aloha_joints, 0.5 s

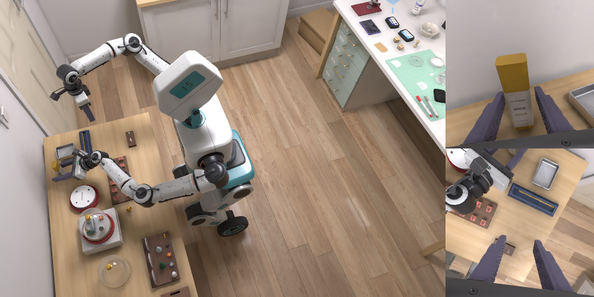R joints 142 26 -128 71 -45 98 16, 492 -223 265, 0 0 -100, 27 -96 0, 50. L joints 76 -4 -87 59 15 -52 -105, 729 -110 43, 88 -21 -42, -23 -97 0, 54. Torso joints 206. Base. Camera 251 839 1537, -18 -48 -86, -94 33 1
[1.331, -0.064, -1.523, 1.035, 0.268, -0.912, -1.839, 0.42, 2.485, 0.460, -2.239, 1.237, -0.782, 1.711, 0.277, 0.39, 0.206, 0.000, 0.000, 0.000]

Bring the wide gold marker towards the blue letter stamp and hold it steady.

[1.329, -0.064, -1.523, 1.033, 0.265, -0.907, -1.838, 0.11, 2.485, 0.461, -2.239, 1.236, -0.782, 1.711, 0.277, 0.39, 0.206, 0.000, 0.000, 0.000]
